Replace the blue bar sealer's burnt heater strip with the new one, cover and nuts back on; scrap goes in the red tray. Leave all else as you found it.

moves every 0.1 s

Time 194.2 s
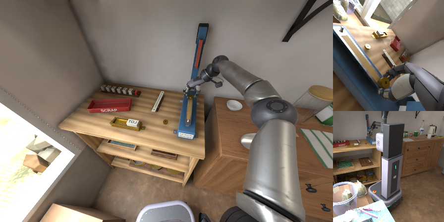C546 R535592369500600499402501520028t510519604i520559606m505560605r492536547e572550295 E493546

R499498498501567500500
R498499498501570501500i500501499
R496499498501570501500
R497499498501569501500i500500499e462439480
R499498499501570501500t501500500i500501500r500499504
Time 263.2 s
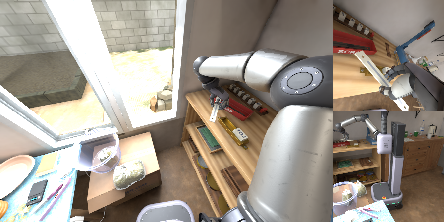C546 R557585343503600499591497459018t513525604i520555605m505555605r492536547e553520283 E493546

R440494517500483500500t499509498e467503511
R444495515500484500500e469505510
R455495512501487500500
R467496508501490500500
R480497505
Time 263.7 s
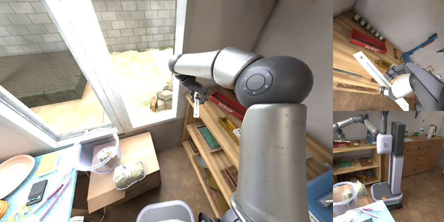C546 R536583349503600500598497479018t511524604i520555605m505555605r492536547e542522287 E493546

hold
Rt502510497
hold
hold
hold
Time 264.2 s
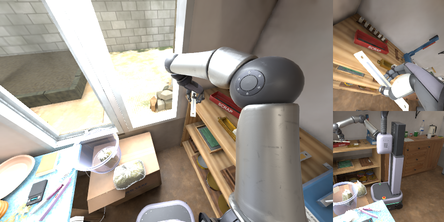C546 R534583350503600500598497481018t512525604i520555605m505555605r492536547e540522287 E493546

hold
R500499499
hold
R500499498
hold
hold
R500499499
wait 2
